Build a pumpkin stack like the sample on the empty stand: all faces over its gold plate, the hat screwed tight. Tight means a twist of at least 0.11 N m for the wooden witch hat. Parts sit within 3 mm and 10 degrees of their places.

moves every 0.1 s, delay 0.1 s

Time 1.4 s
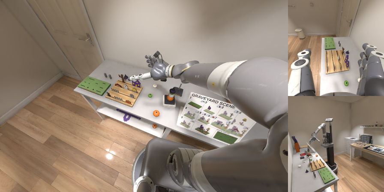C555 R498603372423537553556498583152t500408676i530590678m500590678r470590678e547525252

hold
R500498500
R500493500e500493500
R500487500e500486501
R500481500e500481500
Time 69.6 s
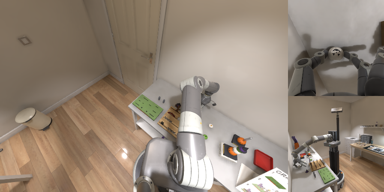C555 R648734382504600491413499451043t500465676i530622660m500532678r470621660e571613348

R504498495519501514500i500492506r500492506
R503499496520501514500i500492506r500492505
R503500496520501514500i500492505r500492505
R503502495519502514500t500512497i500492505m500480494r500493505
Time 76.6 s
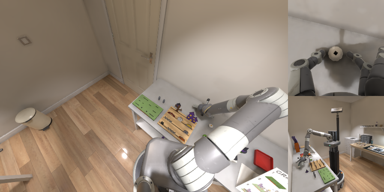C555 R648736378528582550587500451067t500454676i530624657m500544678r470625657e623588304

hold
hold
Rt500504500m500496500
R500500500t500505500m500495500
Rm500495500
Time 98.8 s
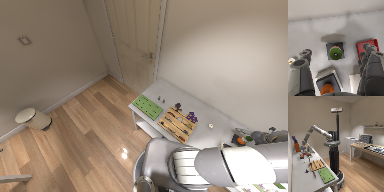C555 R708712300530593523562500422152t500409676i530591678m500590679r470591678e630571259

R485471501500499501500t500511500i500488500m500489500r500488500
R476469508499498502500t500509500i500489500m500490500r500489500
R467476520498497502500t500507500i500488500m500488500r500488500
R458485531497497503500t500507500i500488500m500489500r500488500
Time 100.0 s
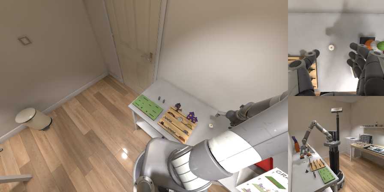C555 R663698333517597518573500432090t500437676i530548678m500550678r470548678e605551285

R457509539496495504500t500511500i500496500m500495500r500497500
R457510539496494503500t500511500
R458511539496494503500t500501500i500499500m500498500r500499500
R458511540496494503500t500505499i500496499m500496499r500496499e485511530
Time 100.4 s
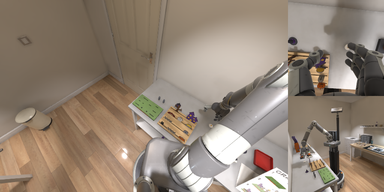C555 R644702349511599513579500438071t500449676i530543678m500543678r470543678e597553300

R458513538496495503500t500505500i500499500m500499500r500499500
R459514538496495503500t500505500
R458516538496495503500t500502500r500499500
R459517538497495502500t500506500i500497500m500497500r500497500
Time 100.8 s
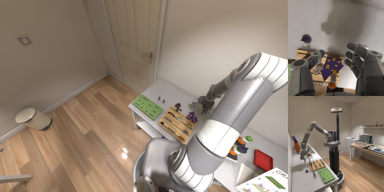C555 R625708367505600508583500445064t500454676i530541678m500541678r470542678e590558314

R459518537497495502500t500502500i500501500m500501500r500501500
R460519536497496502500t500501500i500501500m500501500r500501500
R464519532498496502500
R470517527499497501500e489520518
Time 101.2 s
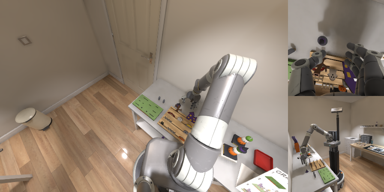C555 R607716383501600502587500451061t500456676i530541678m500541678r470541678e581568327

R478513519499498501500
R484509513
R492505507
hold
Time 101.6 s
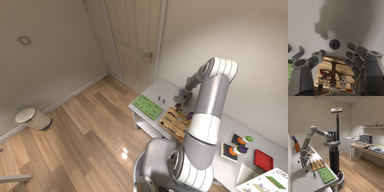C555 R596722392500600500589500454063t500456676i530542678m500542678r470542678e577575334

hold
hold
R500509500t500504500i500496500m500496500r500496500
R500518499t500505500i500495500m500495500r500495500
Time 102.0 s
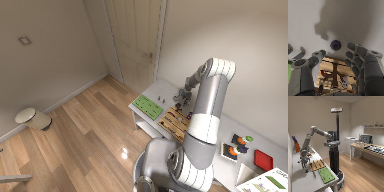C555 R596722393500600500589500454063t500456676i530542678m500542678r470542678e577575334

R501523499i500495500m500495500
R501523500t500505500i500495500m500495500r500495500
R500520500t500505500i500495500m500495500r500495500
R500517500t500502500i500499500m500499500r500499500
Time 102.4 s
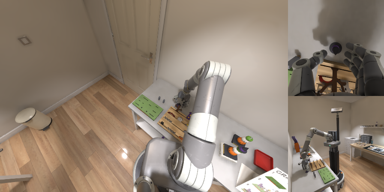C555 R596731392500600500589500454053t500460676i530537678m500537678r470537678e578582337

R500513500t500507498i500496499m500496499r500497499
R500509500t500502500i500499500m500498500r500499500
R500505499t500506498i500496499m500496499r500496499
Rt500501500i500499500m500499500r500500501
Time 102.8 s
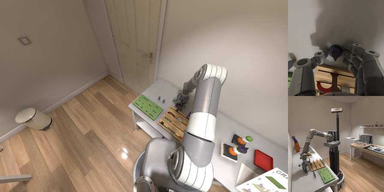C555 R596737392500600500589500454045t500465675i530533678m500533678r470534678e578587339

R500500500t500499500m500501500
Rt500498501
Rt500502501i500497500m500497500r500496500
Rt500510501i500489501m500489501r500487500
Rt500511500m500489500
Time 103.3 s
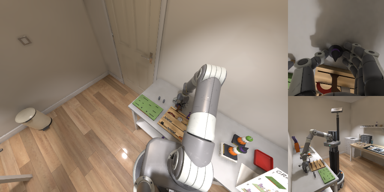C555 R596738392500600500589500454044t500466675i530532678m500532678r470533678e578587339

Rt500511500i500490500m500489500r500489500
Rt500503499i500499499m500498499r500499499
Rt500505498i500500499m500496498r500500499
Rt500507497i500500499m500494497r500499498
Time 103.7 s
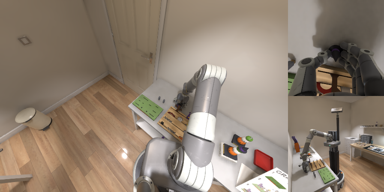C555 R596738392500600500589500454029t500474676i530521678m500526679r470521678e578587339

Rr500498499
R500498500t500507498i500497499m500491497r500497499
R500491500
R501481499500498500500t500507498m500492498
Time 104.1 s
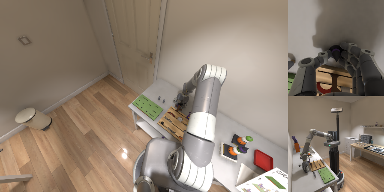C555 R596738392500600500589500454028t500476675i530521677m500527679r470520677e578587339

R505470496500492500500
R511462491500485500500
R523461481499477500500
R533464473499471500500e529470467
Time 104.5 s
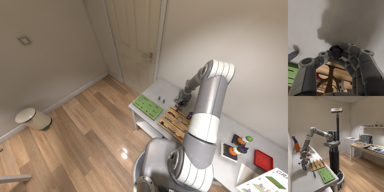C555 R599725390500600501594500465028t500477675i530520677m500528679r470519677e580577334

R538471469499468501500
R540477467499466501500
R539482468499465500500
R537484470500465500500
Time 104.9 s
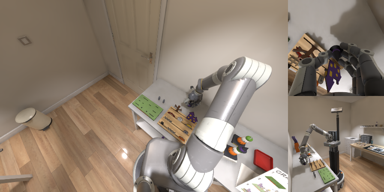C555 R614712377500600500599500513028t500477675i530520677m500528679r470519676e592566319

R536486470500465501500
R536489470499465500500
R535490472499466500500
R534491473500466500500
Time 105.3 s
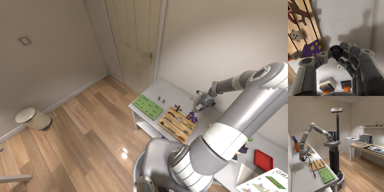C555 R631706364500600500578499562028t500477675i530520677m500528679r470519676e604562305

R535492472500465500500
R534493471499465500500e522503468
R533493472499465500500
R534494473500465500500
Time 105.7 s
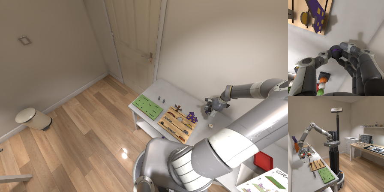C555 R646702352500600500535500594028t500477675i530520677m500528679r470519676e614562291

R534495473500466500500
R534495472500466500500
R535495471500465500500
R535496471499465500500
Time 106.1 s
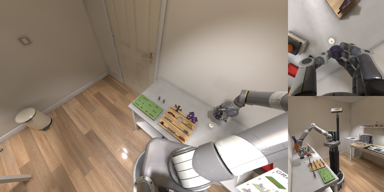C555 R661699340500600501483500599028t500477675i530520677m500528679r470519676e621564278

R536497471499465500500
R537497470500465500500
R539497468500465500500
R540498466500466500500e514517472
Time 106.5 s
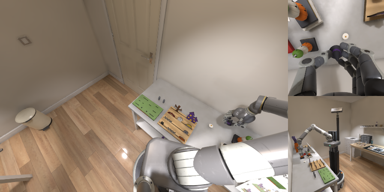C555 R677698326500600500434500576028t500477675i530520677m500528679r470519676e627568266

R541500466500467499500
R542500466500467499500
R540501468500471500500
R536502470500476500500
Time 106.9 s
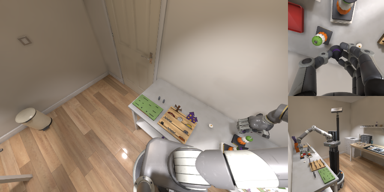C555 R695697311500600500406500533028t500477675i530520677m500528679r470519676e633576255

R528502476500482499500
R519501484500489499500
R509500492500495499500
R503500498
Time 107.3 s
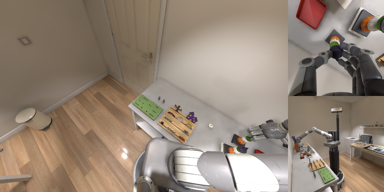C555 R708698301499600500400499505028t500477675i530520677m500528679r470519676e636584251

hold
hold
hold
R500501499499500500500
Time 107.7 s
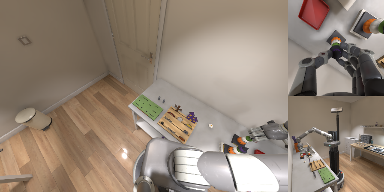C555 R709698300500600500400500504028t500477675i530520677m500528679r470519676e636584250

R500503498
R500504499499500501500
R500504499
R500504500
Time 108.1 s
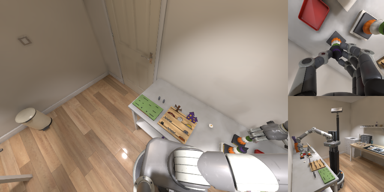C555 R709699300499600499400499504028t500477675i530520677m500528679r470519676e637585251

R499503500
R499503500
R500503500
R500502500
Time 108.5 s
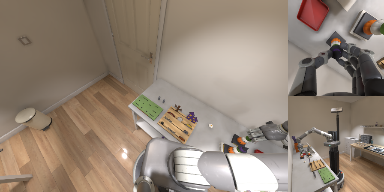C555 R709701300499600499400499504028t500477675i530520677m500528679r470519676e637586251

R500502500
R500502500
R500503500
R500504500
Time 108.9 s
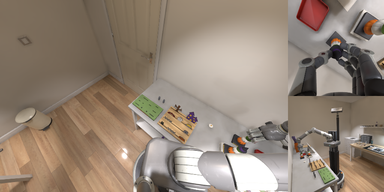C555 R709702300499600499400499504028t500477675i530520677m500528679r470519676e638586251

R500500500
hold
hold
hold
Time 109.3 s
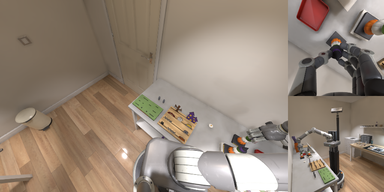C555 R709702300499600499400499504028t500478674i530520677m500528679r470519676e637586251

hold
hold
R499500500
R499501501
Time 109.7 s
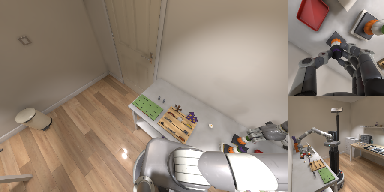C555 R709702300499600499400499504028t500478674i530520677m500528679r470519676e637586251

hold
hold
hold
hold
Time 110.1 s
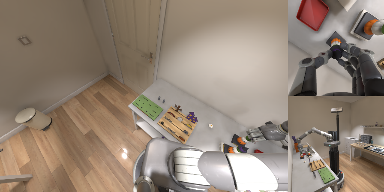C555 R709702300499600499400499504028t500478674i530520677m500528679r470519676e638586252

R500500500
hold
R499499500
R499498500
R499499501
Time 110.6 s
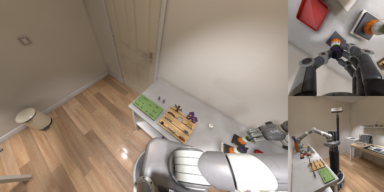C555 R709702300499600499400499504028t500478674i530520677m500528679r470519676e637586251

hold
R500501500
R500502500
R500502500
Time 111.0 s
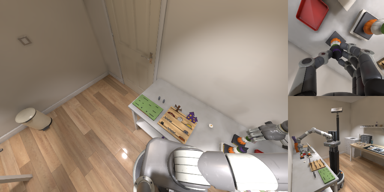C555 R709702300499600499400499504028t500478674i530520677m500528679r470519676e637586251

R500502500
R500502499
R501501500
R502500501
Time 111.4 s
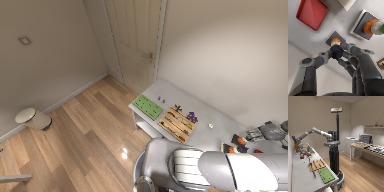C555 R709702300499600499400499504028t500478674i530520677m500528679r470519676e638586251

R502500500
R501499499
R500498499
R499499500
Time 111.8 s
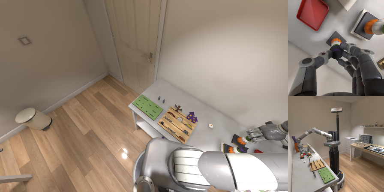C555 R709702300499600499400499504028t500478674i530520677m500529679r470519676e638586252

R499501501
R500502501
R500502500
hold
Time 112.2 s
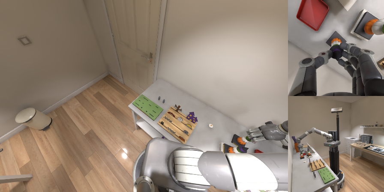C555 R709702300499600499400499504028t500478674i530520677m500529679r470519676e638586252

R500502500
R500502500
R500502500
hold
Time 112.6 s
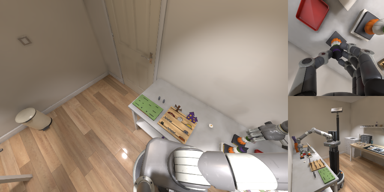C555 R709703300499600499400499504028t500478674i530520677m500529679r470519676e638587252

R500502500
hold
R500502499
R500502499
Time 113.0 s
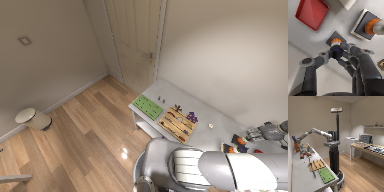C555 R709704300499600499400499504027t500478674i530520677m500528679r470519676e638587252

hold
R500503500
R500502500
R500502500500500501500
hold
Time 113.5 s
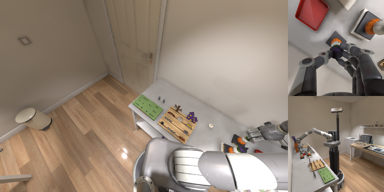C555 R709704300499600499400499504027t500478674i530520677m500528679r470519676e638587252

R500501499500500501500
R500501499500500501500
R500500500500500499500
R500500500500500499500
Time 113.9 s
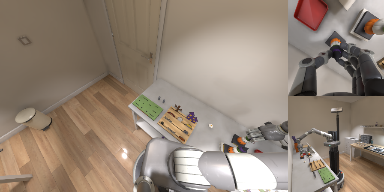C555 R709704300497600499400497504027t500478674i530520677m500528679r470519676e638589252

hold
R500500500
hold
Rt500504499
Rt500496500i500507501m500498498r500507501
Rt500485501i500516501m500508499r500517501
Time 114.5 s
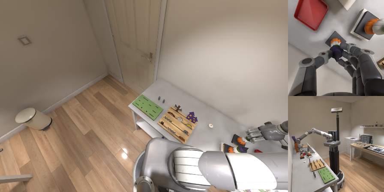C555 R709704300497600499400497504027t500478675i530520677m500528679r470519676e638588252

Rt500481501i500520501m500510499r500520501
Rt500482501m500513500r500516501
Rt500489500m500508500
Rt500495500
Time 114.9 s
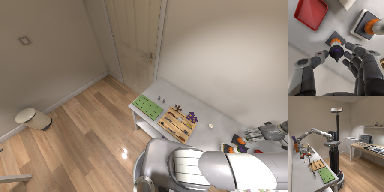C555 R709704300498600499400498504051t500462676i530537678m500537678r470537678e638588252

hold
R499502500500500499500
R498506500500500498500
R498508500501500498500
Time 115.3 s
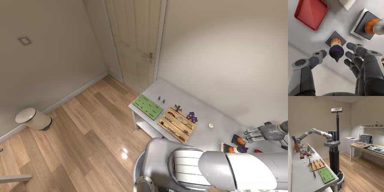C555 R709704300498600499400498504060t500458676i530540678m500540678r470540678e638588252

R499507501
R499504501
hold
R500500500
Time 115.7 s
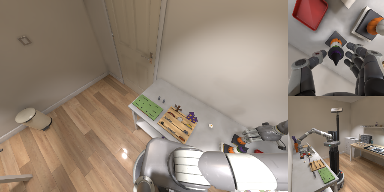C555 R709707300500600500400500504060t500458676i530540678m500541678r470540678e638588252

hold
hold
R500500500500502499500t500505500i500495500m500495500r500495500
R500500500500504499500
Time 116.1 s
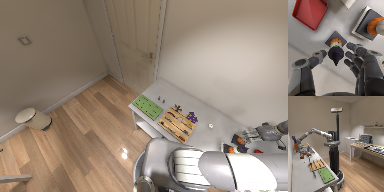C555 R709707300500600500400500505060t500458676i530540678m500541678r470540678e638588252

R500499500500505500500m500495500r500495500
R501500500500508500500t500505500i500495500m500495500r500495500
R501500500500518500500t500505500i500495500m500495500r500495500
R500500500500529500500t500501500i500501500m500499500r500499500
